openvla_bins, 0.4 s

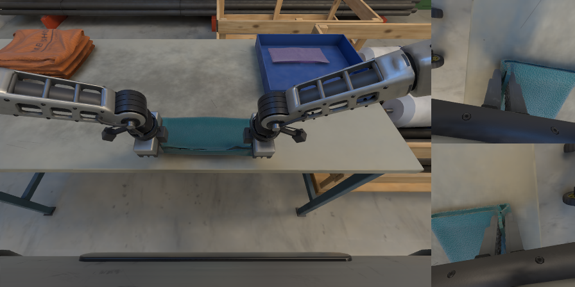R 118 18 559, 0 40 91, 0 91 -40, 8. L -172 15 558, 0 41 91, 0 -91 41, 7. Base. Head 0 57. Camera 1335, 0 -54 -84

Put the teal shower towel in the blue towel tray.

128 91 103 137 129 129 11 128 93 104 138 129 128 11 128 128 128 128 128
